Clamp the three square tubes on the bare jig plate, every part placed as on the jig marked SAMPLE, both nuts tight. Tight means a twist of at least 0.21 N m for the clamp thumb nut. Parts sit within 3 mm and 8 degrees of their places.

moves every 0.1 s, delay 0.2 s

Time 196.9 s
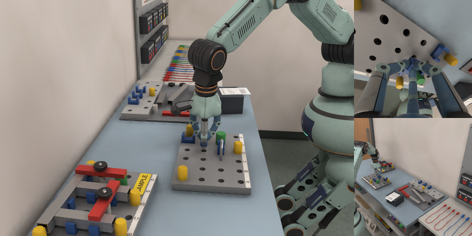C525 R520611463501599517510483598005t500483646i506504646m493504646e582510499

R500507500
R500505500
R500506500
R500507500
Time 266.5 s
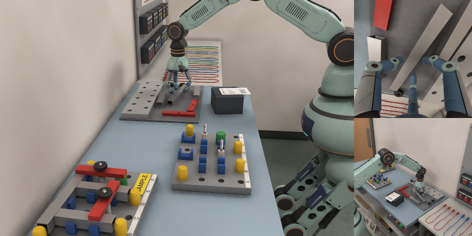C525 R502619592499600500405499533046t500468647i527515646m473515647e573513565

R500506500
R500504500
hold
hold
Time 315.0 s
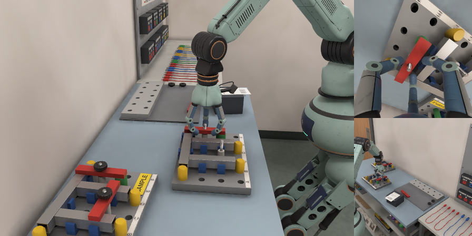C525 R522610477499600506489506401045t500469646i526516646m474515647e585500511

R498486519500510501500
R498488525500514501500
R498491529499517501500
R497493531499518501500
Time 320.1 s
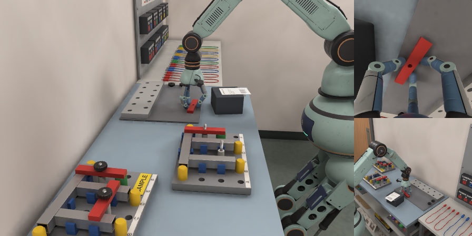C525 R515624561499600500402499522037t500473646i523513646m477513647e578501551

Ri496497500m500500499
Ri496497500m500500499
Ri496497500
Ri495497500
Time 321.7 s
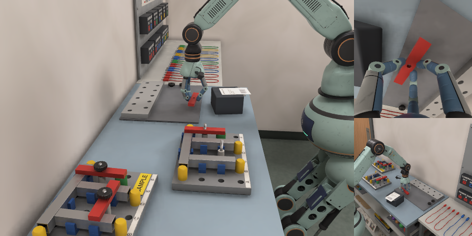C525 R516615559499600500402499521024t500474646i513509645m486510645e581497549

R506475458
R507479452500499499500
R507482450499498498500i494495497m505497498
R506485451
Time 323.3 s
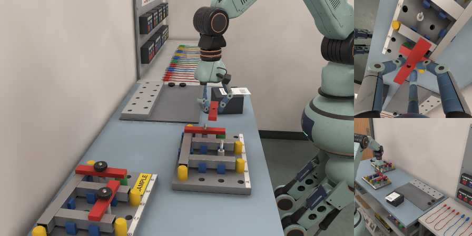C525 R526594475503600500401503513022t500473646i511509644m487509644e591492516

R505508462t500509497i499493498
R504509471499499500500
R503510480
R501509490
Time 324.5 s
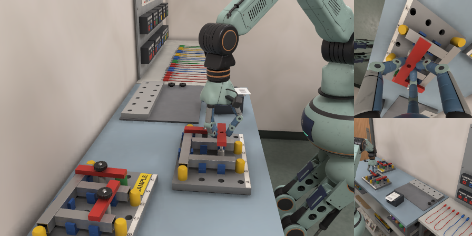C525 R529601453504600499401504511022t500473646i512509644m487509644e588501502

R501507499501499499500i500493499m500495499
R500507500
R500507500
R500507500t500509497i495496497m503497498
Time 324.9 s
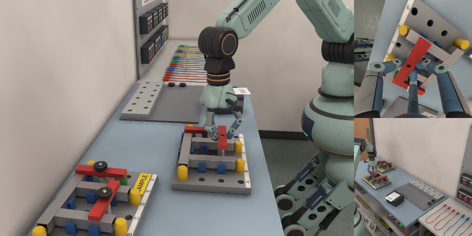C525 R529604452506600500401506510022t500473647i512509645m487509644e587503501

R500508500
R500510500
R501510500
R500510500
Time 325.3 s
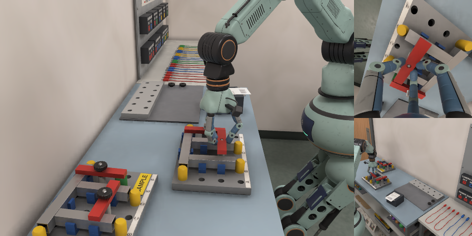C525 R529607452506600500401506510022t500474646i511509644m488509644e586504500

R500507500
R500505500t500508497i497494498m502496498
hold
hold
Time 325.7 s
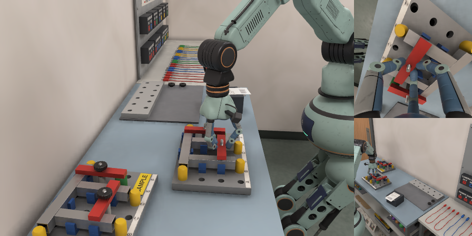C525 R529611452506600500401506510022t500474646i511510644m488509644e585506500

hold
Rt500506498i498495498m501497499
Rt500502500i499498500m500499500
Rt500499500i501501500m499501500
Rt500497500i503502500m497502500
Rt500495499i505502500m495502500
Rt500494499i513505501m490504501
Rt500499500m491504502
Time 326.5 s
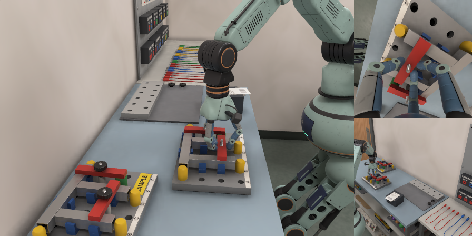C525 R529611452506600500401506510026t500471647i513511644m486511644e585506500

Rt500502500i508503501m493503502
Ri504501501m496501501
R500497500m497500501
R500492501
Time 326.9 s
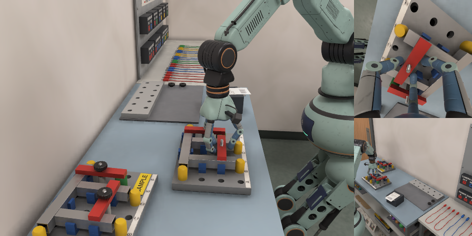C525 R530611452506600500401506510042t500469646i524515646m476515646e585506500

R500485504
R499479508500498500500
R497478519500494500500
R495478532500491500500
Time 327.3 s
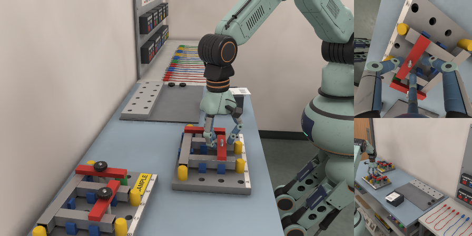C525 R529607453506600500401505509043t500470646i525515646m474514646e586504501

R494482544499488500500
R494485551499486500500
R493488554500485500500
R493491554500484501500
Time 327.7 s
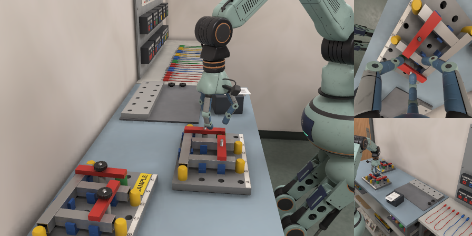C525 R527598469505600500400505494043t500470646i525515646m474514646e589497509

R493494554499484501500
R493495554500485500500
R492496556500485500500
R492498556500484500500
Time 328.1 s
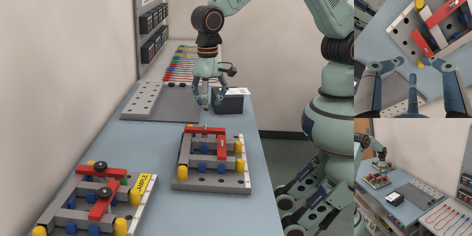C525 R525594492504600499404504471043t500470646i525515646m474514646e592490521

R492499555500484501500
R493500554500485501500
R493500555500484500500
R493501554500484500500
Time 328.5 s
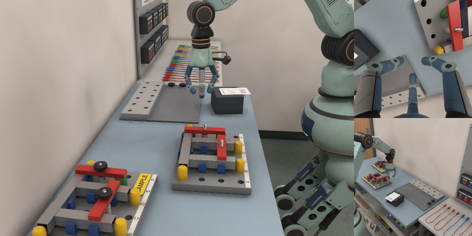C525 R521594517503600499414502449043t500470646i525515646m474514646e593487531

R492502555500484501500
R493503554501485501500
R493503556501484501500
R492504555500484501500
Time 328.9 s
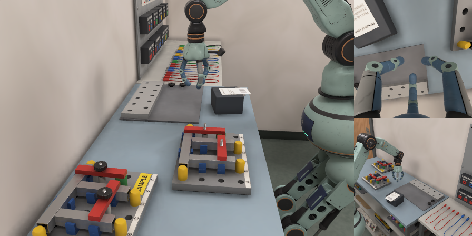C525 R518594541503600499428501430043t500470646i525515646m474514646e592487540

R493505555500485501500
R493506555500485501500
R493507554501484500500
R492508554501484500500
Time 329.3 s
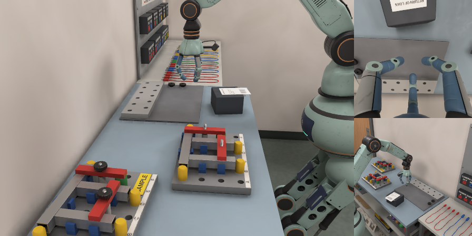C525 R515596565502600499446500416043t500470646i525515646m474514646e589490549

R492509555500484501500
R493510554500485501500
R493511553501485501500
R493513553501485501500
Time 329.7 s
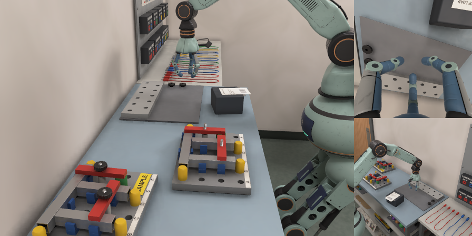C525 R512600589502600499468500405043t500470646i525515646m474514646e584497560

R493516553500485501500
R494519552500486501500
R494521544501488501500
R495521535501490501500
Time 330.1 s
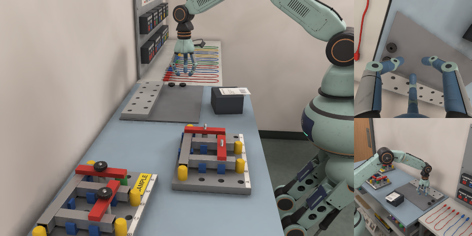C525 R510606612502600499490499400043t500470646i525515646m474514646e579508572

R497521524501493501500
R498518513501496501500
R499514507
R499508502
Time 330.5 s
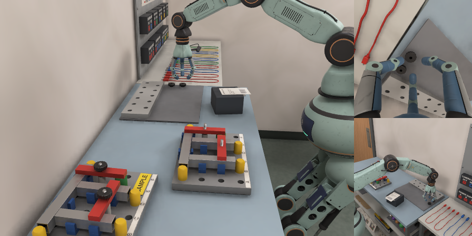C525 R508615626501600499504499400043t500470646i525515646m474514646e576520581

R499504500
hold
R500501500500499500500
hold
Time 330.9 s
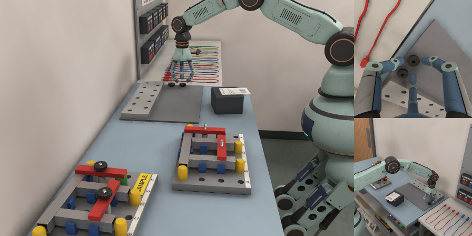C525 R508618627501600500504500400043t500470646i525515646m474514646e575523583

hold
hold
R501503499500501501500
R502506499
R502507500
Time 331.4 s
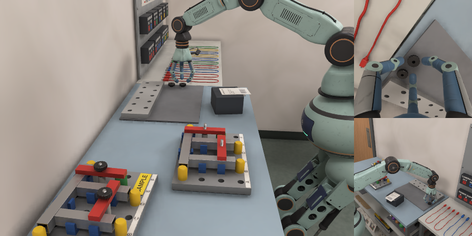C525 R508618627501600500505500400043t500470646i525515646m474514646e575523583

R501508500
R500508500
R500507500
R500505500
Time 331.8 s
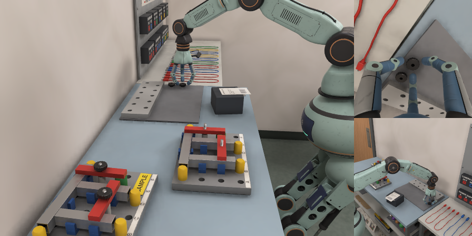C525 R508621626500600500504500400043t500470646i525515646m474514646e575523583

R500503500
hold
hold
Rt500504500i497498500m504498500
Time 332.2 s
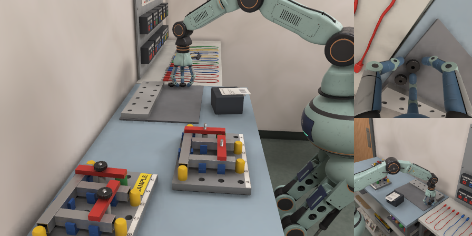C525 R508623627500600500504500400043t500470646i525515646m474514646e574524583

hold
Rt500504500i497498500m504498500
Rt500504500i497498500m504498500
Rt500504500i497498500m504498500
Rt500504500i496498500m504498500
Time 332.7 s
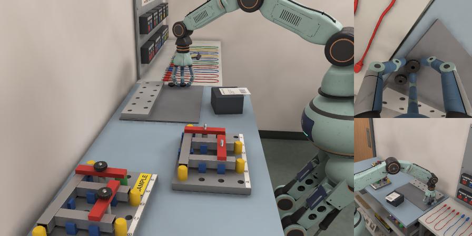C525 R508623627500600500504500400035t500474646i522513646m478512647e574524583

Rt500504500i496498500m504498500
Rt500499500i496498500m501500500
Rt500502499i497498499m504497498
R500501500t500506498i493496497m508495496
Rt500509496i490494494m512493494
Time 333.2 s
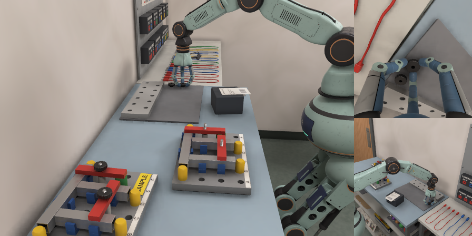C525 R508623627500600500504500400029t500477647i519511647m481511647e574524583

R500498500i490494495m511494495
R500495500t500508497
R500491499
R500488497
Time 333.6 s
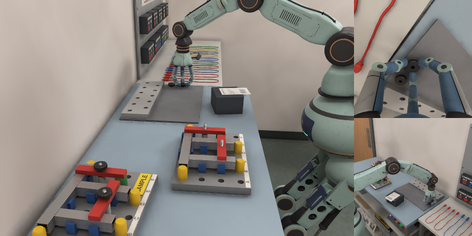C525 R508623627500600500504500400026t500478646i518511646m482510646e574524583

R501484491499498500500
R502482484499495500500
R503483474500493500500
R503483466500491500500
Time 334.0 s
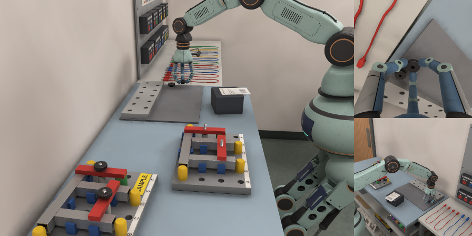C525 R508618625500600499505499400026t500478646i518511646m482510646e575521581

R504484456500488499500
R505485450500486499500
R505486445500485500500
R505488445500485500500
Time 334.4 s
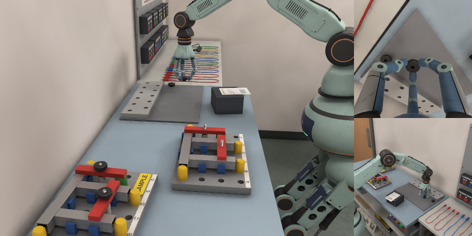C525 R510611610500600500519500402026t500478646i518511646m482510646e578510573

R505489445499484499500
R505491445499484499500
R506492445499485500500
R506493445499485500500
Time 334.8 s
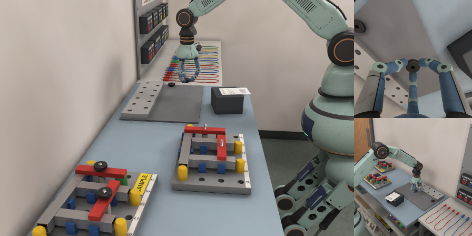C525 R512605586500600500541500409026t500478646i518511646m482510646e582499561

R505494445500485500500
R505494445500485500500
R505494445499485499500
R505495445499485499500
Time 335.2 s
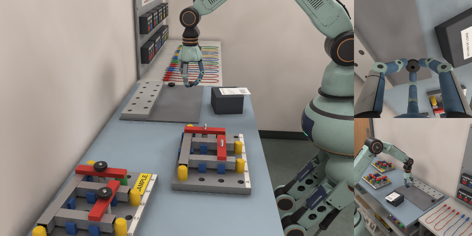C525 R514602562500600500561500421026t500478646i518511646m482510646e586493550

R505496445499485500500
R505496445499484500500
R506497445500485500500
R506498445500485500500
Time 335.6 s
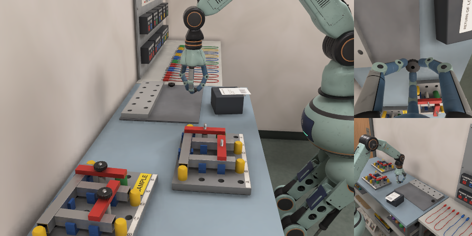C525 R516600538500600500578500437026t500478646i518511646m482510646e589490540

R505498444499485500500
R505498444499484500500
R505499445499484500500
R505499445499485500500
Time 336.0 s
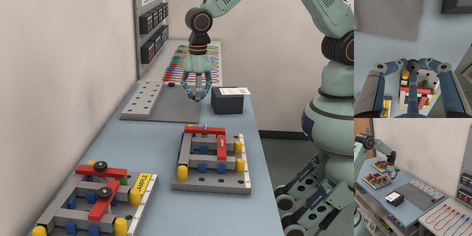C525 R518599514500600501590500457026t500478646i518511646m482510646e590490530

R505500450500487500500
R504502457500488500500
R503502467499491500500
R503502476499493499500
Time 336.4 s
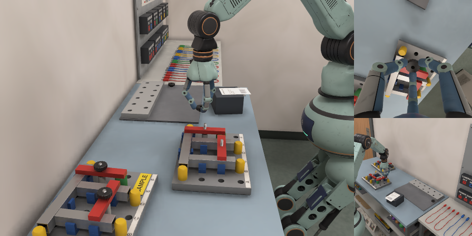C525 R520599491500600501597500477026t500478646i518511646m482510646e589492521

R502502486499496500500
R501504492499498500500
R500503497
hold
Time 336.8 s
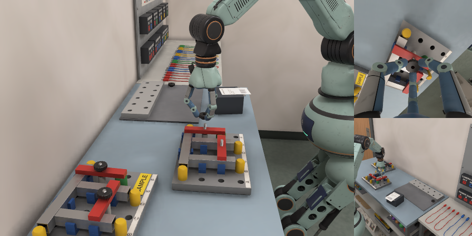C525 R521600479500600500599500488026t500478646i518511646m482510646e588495515

hold
hold
hold
R501503501
R502506501501499500500
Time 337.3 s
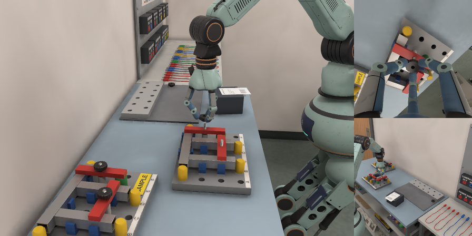C525 R521600479500600500599500489026t500478646i518511646m482510646e588495515

R502507501i492494496
R501505500
R501505500
R500506500
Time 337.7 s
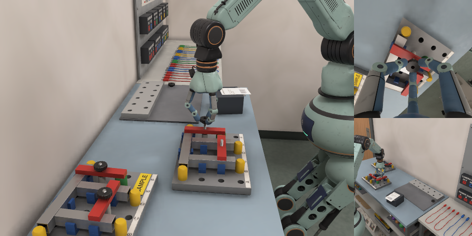C525 R522603479500600501599500490026t500478646i518510646m482510646e587495515

R500507500
R500508500
R500506500
R500504500
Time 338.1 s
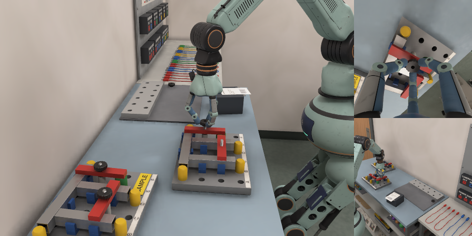C525 R522605479500600501599500490026t500478646i519510646m482510646e587496514

hold
hold
R500501501500523500500t500510496i489493494m511492494
R500501501500547500500i488493494m512492494
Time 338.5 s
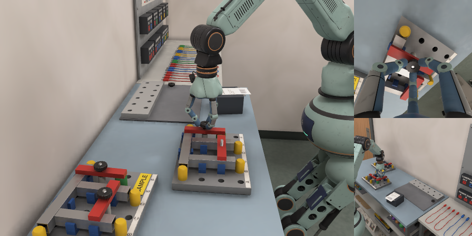C525 R522606479500600501599500490026t500479646i519510646m482510646e586497514

R500501501501556500500
R500501500501556500500
R500501500500556500500
R500500501500556500500
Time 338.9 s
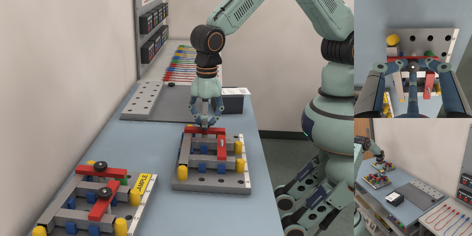C525 R522606479500600501573500432026t500479646i518510646m482510646e586497514

R500500501501556500500
R500501500501556500500
R500501500500557500500
R500501500500556500500
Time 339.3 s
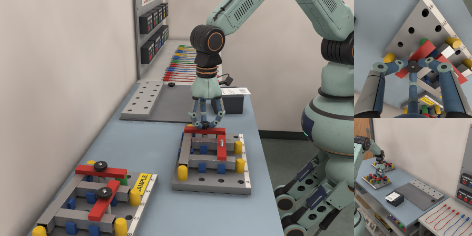C525 R522606479500600501498501400026t500479646i518510646m482510646e586497514

R500501500500555500500
R500500500501555500500
R500500500501556500500
R500501500500556501500
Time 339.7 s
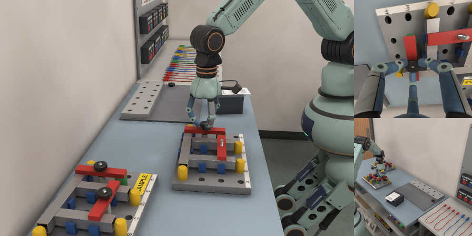C525 R522606479500600500425501434026t500479646i518510646m482510646e586497514

R500501500500556501500
R500501500500557500500
R500501500500556500500
R500500500500556500500
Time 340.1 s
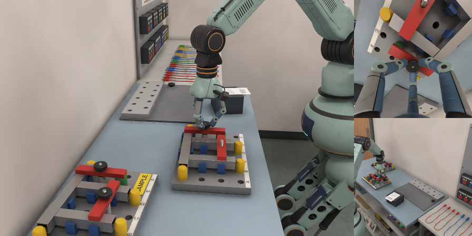C525 R522607479500600501401500512026t500479646i518510646m482510646e586497514

R500500500500556500500
R500501500501555500500i488494495m511491494
R500501500501556501500
R500501500501555501500
